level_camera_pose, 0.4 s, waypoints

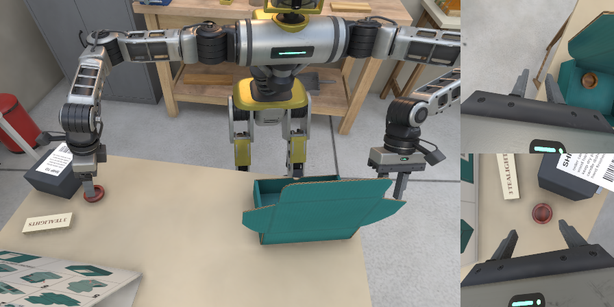R -380 584 414, -24 97 -8, -29 0 96, 84. L 391 569 351, 2 88 -47, -100 -1 -5, 34. Base. Camera 681, -1 76 65, 100 1 0
R405646354476597492471500596084 L598642338502588453400499495034 B500500500

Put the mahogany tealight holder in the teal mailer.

R399658355475597494477500597084
